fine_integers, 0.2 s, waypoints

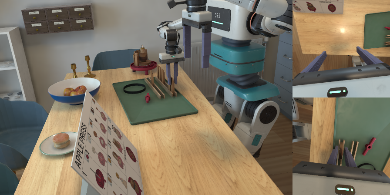R 314 -173 87, 0 0 -100, 100 -8 0, 26. L 420 320 356, 0 0 -100, 0 -100 0, 128. Base. Camera 863 1198 640, -25 -88 -40, -95 30 -6
31356,-17280,8742,23036,21336,19,2592,41980,31968,35590,31406,33,10,12800,0,0,0

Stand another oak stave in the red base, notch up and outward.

31348,-17271,8744,23024,21352,30,0,41966,31953,35574,31407,31,9,12800,-9,-1,-1
